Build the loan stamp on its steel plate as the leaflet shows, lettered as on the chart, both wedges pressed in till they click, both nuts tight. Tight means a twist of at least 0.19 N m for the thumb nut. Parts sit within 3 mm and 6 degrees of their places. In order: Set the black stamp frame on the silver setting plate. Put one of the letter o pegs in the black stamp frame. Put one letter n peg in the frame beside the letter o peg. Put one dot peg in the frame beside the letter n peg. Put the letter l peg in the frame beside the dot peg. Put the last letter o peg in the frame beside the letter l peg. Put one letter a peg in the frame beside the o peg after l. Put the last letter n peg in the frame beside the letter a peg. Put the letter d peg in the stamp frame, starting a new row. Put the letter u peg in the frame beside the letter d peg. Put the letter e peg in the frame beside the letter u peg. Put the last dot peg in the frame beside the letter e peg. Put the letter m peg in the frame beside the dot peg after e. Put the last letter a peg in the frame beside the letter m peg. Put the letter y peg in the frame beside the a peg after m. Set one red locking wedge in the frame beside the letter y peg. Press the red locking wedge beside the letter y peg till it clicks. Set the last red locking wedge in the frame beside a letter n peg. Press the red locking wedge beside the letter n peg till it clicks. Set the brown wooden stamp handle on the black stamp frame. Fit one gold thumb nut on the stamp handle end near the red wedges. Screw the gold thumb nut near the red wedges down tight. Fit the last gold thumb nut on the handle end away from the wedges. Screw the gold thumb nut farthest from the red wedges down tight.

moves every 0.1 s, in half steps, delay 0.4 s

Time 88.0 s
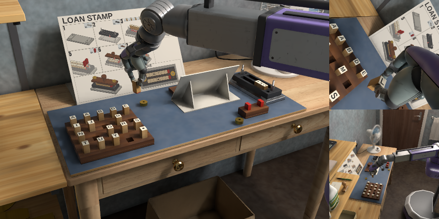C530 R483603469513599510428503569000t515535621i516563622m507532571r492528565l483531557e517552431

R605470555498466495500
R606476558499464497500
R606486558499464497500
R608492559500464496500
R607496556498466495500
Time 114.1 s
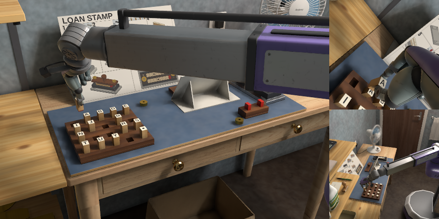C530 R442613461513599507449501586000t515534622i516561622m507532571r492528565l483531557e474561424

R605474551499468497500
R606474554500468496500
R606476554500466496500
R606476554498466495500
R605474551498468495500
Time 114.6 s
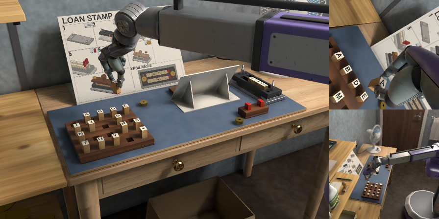C530 R468606474514598510426504568000t515534622i516561622m507533570r492529564l483531557e502554437

R605474551498468495500
R606476552500466496500
R606482554499466497500
R607488554498466495500
R607494554498468495500
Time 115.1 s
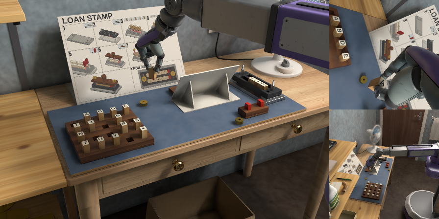C530 R494600487515598513411507544000t515534622i516561622m507533570r492529564l483531557e528549452

R607498554498468495500
R606500552498468495500
R608502552500466496500
R606504554500466496500
R607508554498468495500
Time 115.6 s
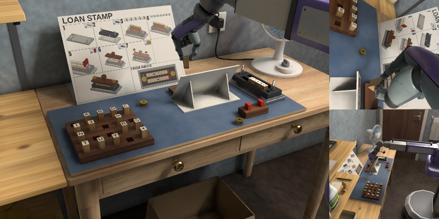C530 R520597501513598516402511517000t515534622i516561622m507533570r492529564l483531557e552545469

R607512554498468495500
R606518552498468495500
R599532549498468495500
R593548546500466496500
R588562544500466496500
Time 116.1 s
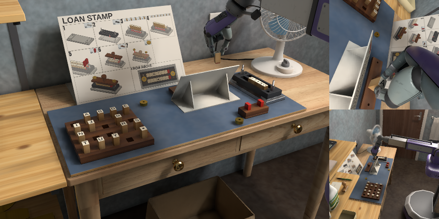C530 R546599514512598519402514488000t515534622i516561622m507533570r492529564l483531557e573546486

R579566539500470496500
R556562527500478496500
R531548515500486496500
R512528503
R504510500
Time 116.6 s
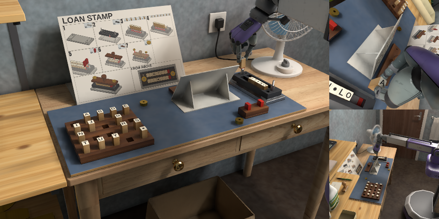C530 R570610527509597521410517460000t515534622i516561622m507533570r492529564l483531557e592553504

hold
hold
hold
hold
R501496498
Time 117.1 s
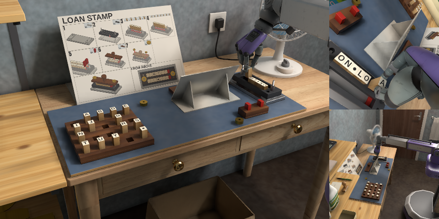C530 R575619530509597521414518452000t515534622i516561622m507533570r492529564l483531557e597562511

R499496497
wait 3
R501500498t503515494i502489497r499500498
R501506498501502498500
R502510496501504498500
R502510496503504499500
R500506496
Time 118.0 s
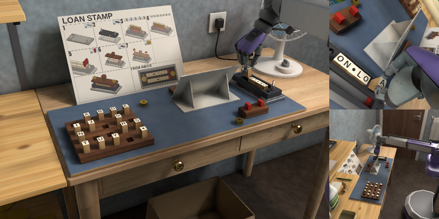C530 R575619529509597521414518453000t515534622i516562622m507533570r492529564l483531557e597562510

R497502497501500498500
R493500495497500497500
R496500498493500501500
R504502502487502510500
R512504503485502516500
